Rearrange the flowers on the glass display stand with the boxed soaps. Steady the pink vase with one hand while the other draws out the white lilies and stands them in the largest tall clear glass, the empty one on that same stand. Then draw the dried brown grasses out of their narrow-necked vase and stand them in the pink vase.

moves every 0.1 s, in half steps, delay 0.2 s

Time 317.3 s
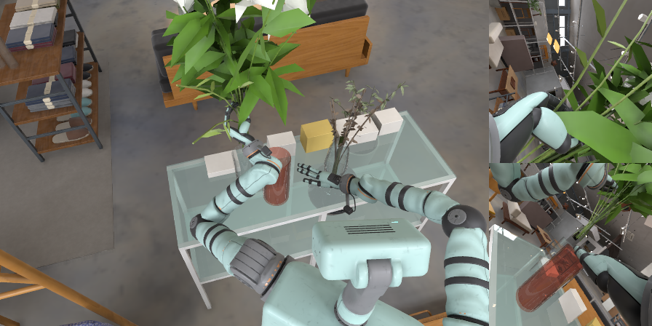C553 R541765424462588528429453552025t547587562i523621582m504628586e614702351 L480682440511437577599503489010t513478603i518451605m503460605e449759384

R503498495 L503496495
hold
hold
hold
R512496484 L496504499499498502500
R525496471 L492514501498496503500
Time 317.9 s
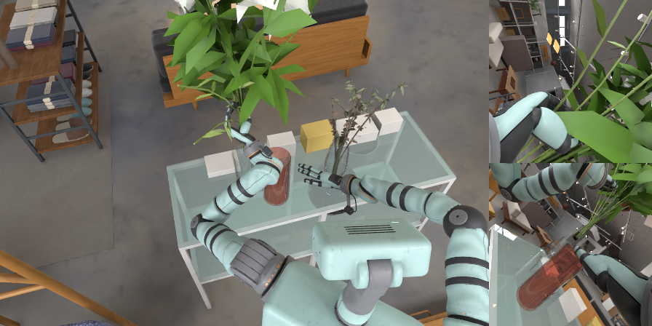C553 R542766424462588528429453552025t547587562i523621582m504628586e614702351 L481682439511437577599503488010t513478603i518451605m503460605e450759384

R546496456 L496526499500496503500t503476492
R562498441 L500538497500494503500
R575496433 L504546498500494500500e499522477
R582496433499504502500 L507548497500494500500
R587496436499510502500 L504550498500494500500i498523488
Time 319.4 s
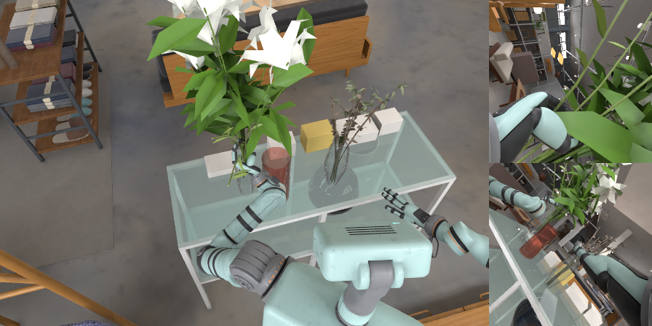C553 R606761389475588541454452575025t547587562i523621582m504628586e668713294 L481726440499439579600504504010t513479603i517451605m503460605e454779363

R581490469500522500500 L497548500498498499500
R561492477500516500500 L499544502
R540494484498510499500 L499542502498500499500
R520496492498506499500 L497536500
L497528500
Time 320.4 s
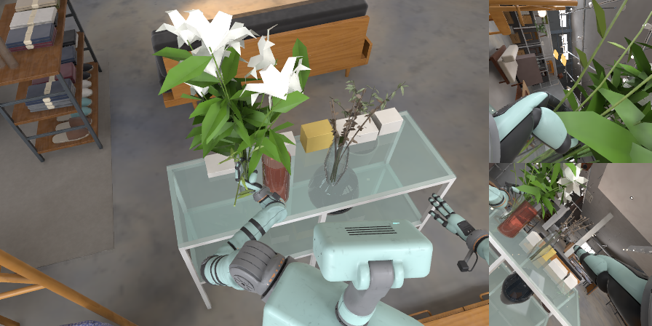C553 R629759381485588545471453583025t547587562i523621582m504628586e670709277 L481749441498440580600504506010t513479603i517451605m503460605e456782357

L501500498
hold
hold
L498500499
hold
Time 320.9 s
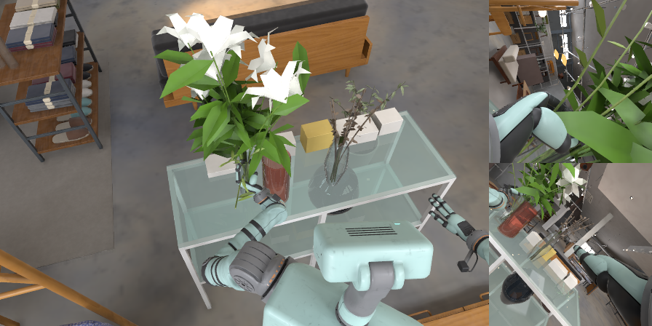C553 R629759381485588545471453583025t547587562i523621582m504628586e670710278 L481751441498440580600504506010t513479603i517451605m503460605e456782357

R497498500
R496498502
hold
hold
L498498499
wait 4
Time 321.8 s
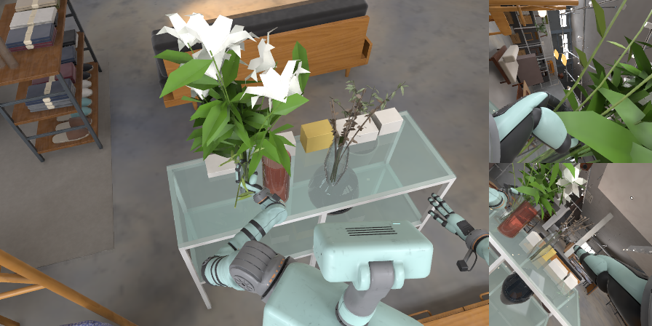C553 R629759381485588545471453583025t547587562i523621582m504628586e670710278 L481751441498441580600504506010t513479603i517451605m503460605e456782357

L498496499
hold
R498496499
hold
L500498497t501485496i499515494m501509495
Lt500497499i500503499m500502499
Lt500501500i501500500m500499500
Lt501501500i501499500
Lt501502500i500500499m500499499
Lt501502500i500500499m500499499
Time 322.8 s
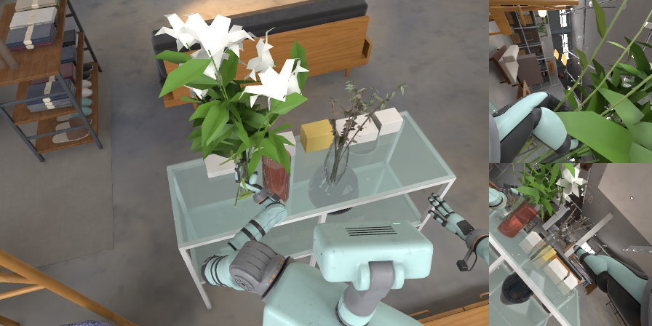C553 R629759381485588545471453583025t547587562i523621582m504628586e670710278 L481751441498441580600504506015t512480603i517448606m503457606e456782357

Lt500507501i500494500m500491499
Lt500513501i500486500m500478500
Lt501519501i500479499m501475499
Lt501521499i500477498m501479500
Lt500516499i500482499m501477499
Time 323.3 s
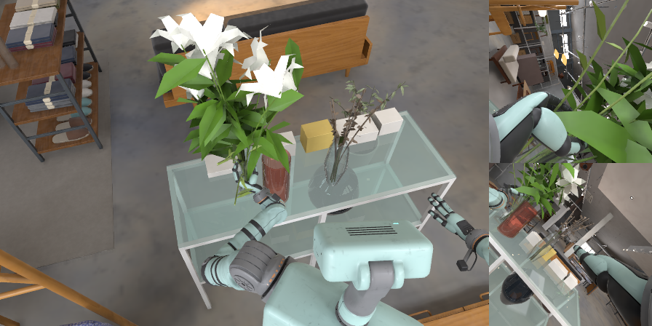C553 R629759381485588545471453583025t547587562i523621582m504628586e670710278 L481751442498441581600504506045t513493604i517434605m503438605e456782357

Lt500507500i500492500m501479499
Lt500499501i500499501m501482498
Lt500496501m501491499
Lt500495501m500504501
Lt500497500m499508502
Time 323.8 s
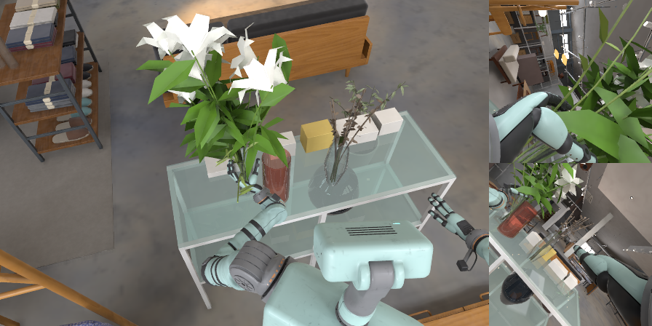C553 R629759381485588545471453583025t547587562i523621582m504628586e670710278 L481751441498441580600504506079t513506604i517418605m504410603e456782357

Lm499508501
hold
hold
hold
hold
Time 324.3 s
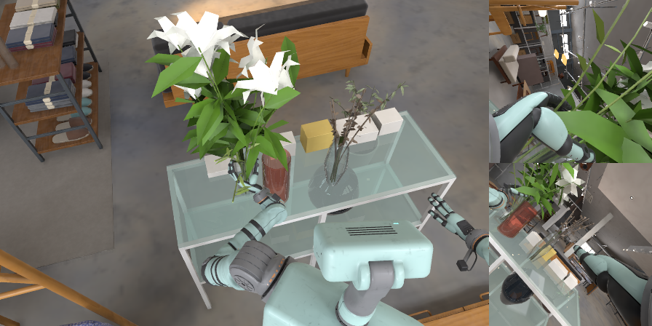C553 R629759381485588545471453583025t547587562i523621582m504628586e670710278 L481751441498441580600504506071t513503605i517419605m503418605e456782357

L497498500
L496498499
L496498499
L498498499
hold
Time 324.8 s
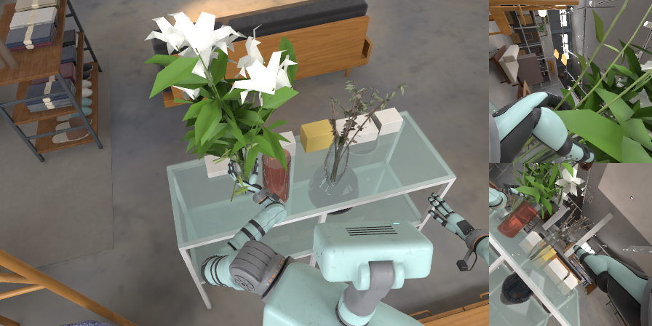C553 R629759381485588545471453583025t547587562i523621582m504628586e670710278 L480751442498441580600504506071t513503604i517419605m503418605e456782357

hold
L499508484
L499520470
L499526460
L499530453
L498534447
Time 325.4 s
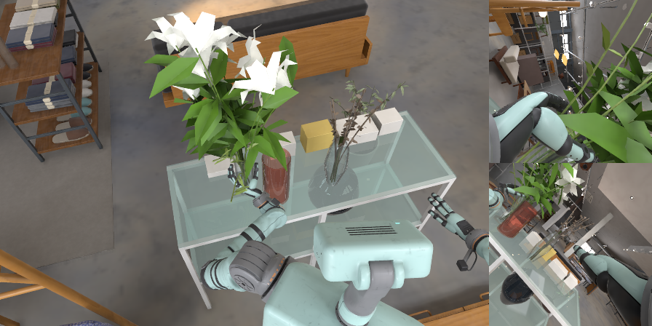C553 R629759381485588545471453583025t547587562i523621582m504628586e670710278 L480754438498441581600504506071t513503604i517419605m503418605e455782354

L500540444
L505546437500502500500
L508550437494502501500
L519546459484506501500
L529538484476510500500
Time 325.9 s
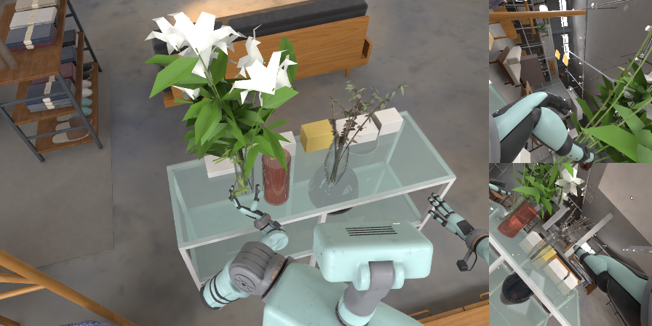C553 R629759381485588545471453583025t547587562i523621582m504628586e670710278 L481768420499443582600505505071t513503604i517419605m503418605e456786337

R498498499 L533532499471512499500
L534530504470514501500
L534528504470514501500e489494505
L534526504468514500500
L533528506468514500500
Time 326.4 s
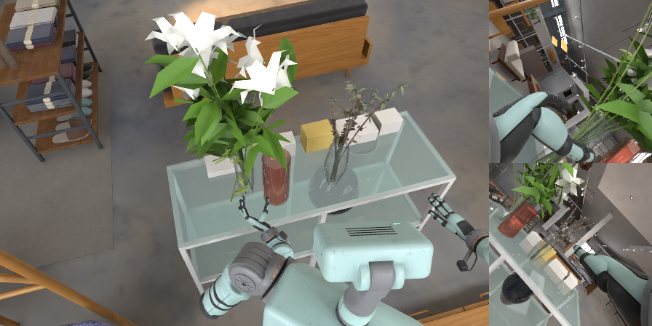C553 R629759381485588545471453583025t547587562i523621582m504628586e670710278 L490777420508463593600505493071t513503604i517419605m503418605e455785334

L533528506470514501500
L531526505472512502500
L528524505473512500500
L522518503478510499500
L513510502484506501500
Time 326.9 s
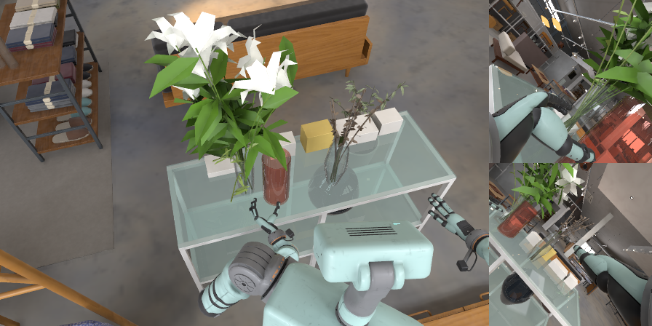C553 R629759381485588545471453583025t547587562i523621582m504628586e670710278 L501787422521493598598501479071t513503604i517419605m503418605e455785335

L506504502
hold
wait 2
Lt500501500i500498500
Lt500508499i500491497m500495499
Lt498518494i500481491m500485495
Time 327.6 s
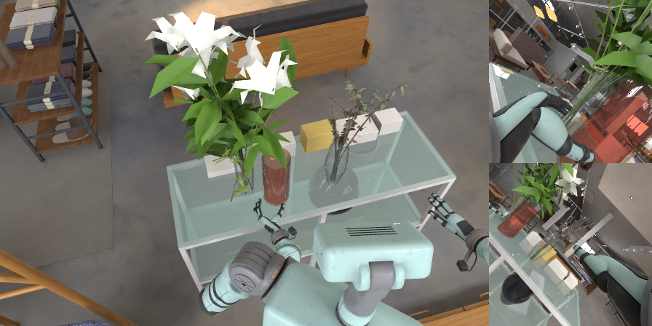C553 R629759381485588545471453583025t547587562i523621582m504628586e670710278 L503789422523500597597500477072t513503604i517418605m503418605e455785336

Lt499523489i500477488m500480492
Lt500520486i500481488m500480490
Lm500486492
Lm500491494
Lm500495496
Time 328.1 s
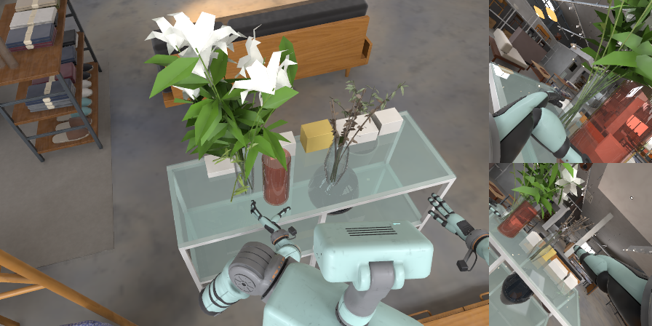C553 R629759381485588545471453583025t547587562i523621582m504628586e670710278 L503789422523500597597500477080t512529591i517392591m503394595e455785336

hold
L501496506t500496504i500505504m500505504
L503496520m500505504
L506498536
L509500550t500499501m500501500
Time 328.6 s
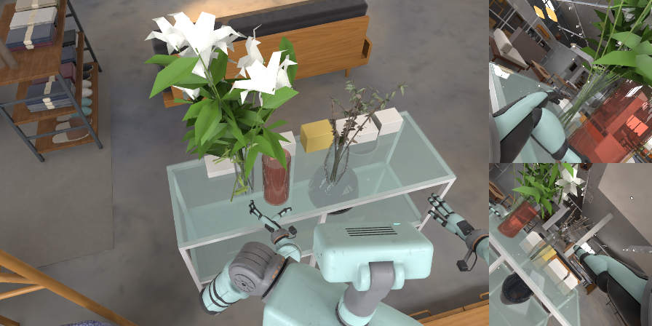C553 R629759381485588545471453583025t547587562i523621582m504628586e670710278 L503789423523500597597500477080t513529591i517393592m503392593e455785337

L511498554t500493504i500506503m500503501
L511498550t500499501i500500501m500501501
L509498543t500495503i500504503m500503502
L508496537t500502499i500498499m500499500
L507496535
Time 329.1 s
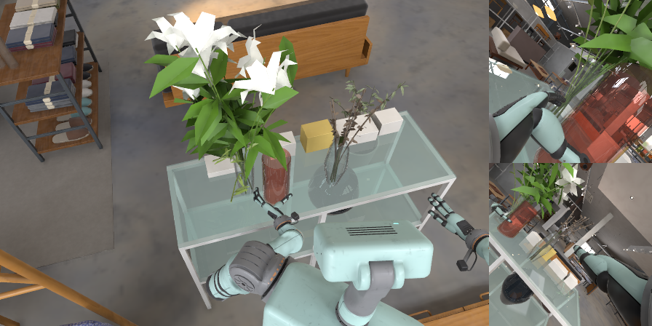C553 R629759381485588545471453583025t547587562i523621582m504628586e670710278 L506789437523500597597500477080t513524595i517397596m503396596e460786347

L507498532
L506498529
L505496528e505494531
L503496520
hold
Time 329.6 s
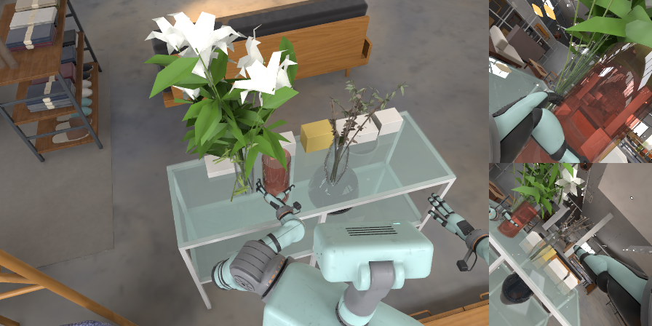C553 R629759381485588545471453583025t547587562i523621582m504628586e670710278 L509789448523500597597500477080t513526594i517396595m503395596e464785357

hold
L498498499
hold
Li500506504m500505504
hold
Li500506504m500505504
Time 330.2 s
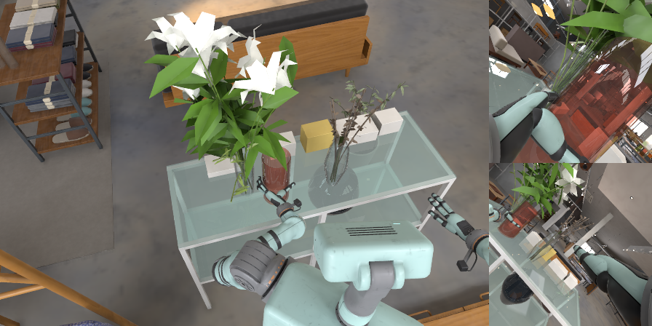C553 R629759381485588545471453583025t547587562i523621582m504628586e670710278 L509789449523500597597500477080t513526594i517396595m503395596e464785358

Li500501501m500505503
Lm500506503
Li500500499m500506503
Lm500505503
Lt500497501i500504502m501500500
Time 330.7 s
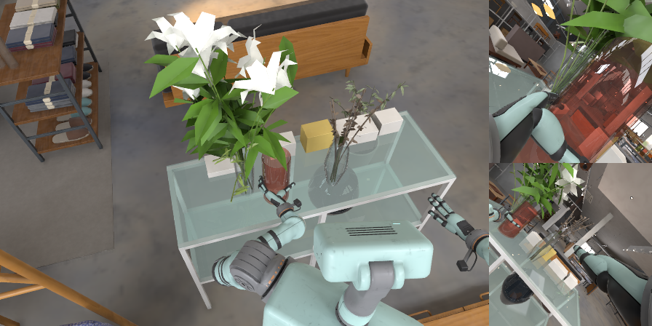C553 R629759381485588545471453583025t547587562i523621582m504628586e670710278 L509789449523500597597500477080t513526594i517400598m503405602e464785358

Lt500491505i500508504m500502500
Lt500485507i500512505m500505500
Lt500485507i500513505m500507501
Lt501486505i500514505m500509502
Lt501487504i500514505m500509502
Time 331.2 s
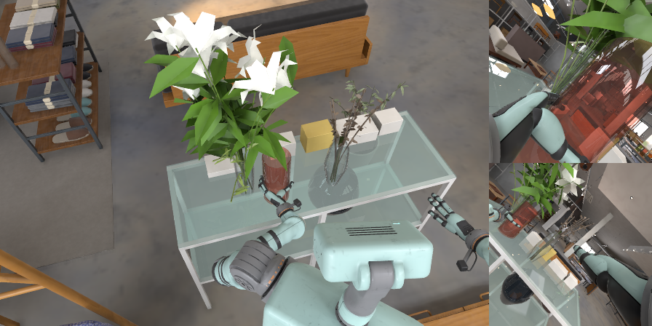C553 R628759381485588545471453583025t547587562i523621582m504628586e670710278 L509789449523500597597500477080t512518598i518405600m503407603e464785358

Lm500509502
Li499514504
L501496498498502499500
L507496497498506499500
L513496499500508500500t502494502m499510501
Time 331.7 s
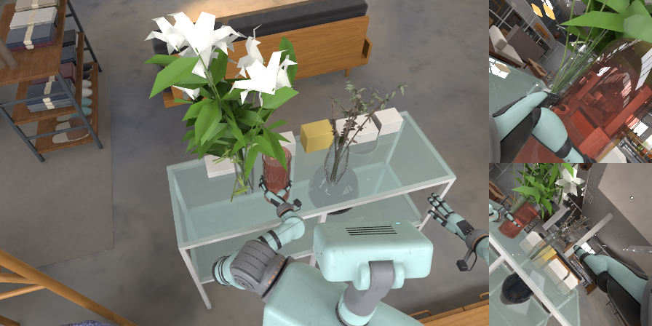C553 R629759381485588545471453583025t547587562i523621582m504628586e670710278 L509790449524500597597500476080t512513600i518405601m504408604e464785358

L517496500500510500500
L520496499498510499500
L521496498500510497500
L521496498500512497500
L521496498498512499500
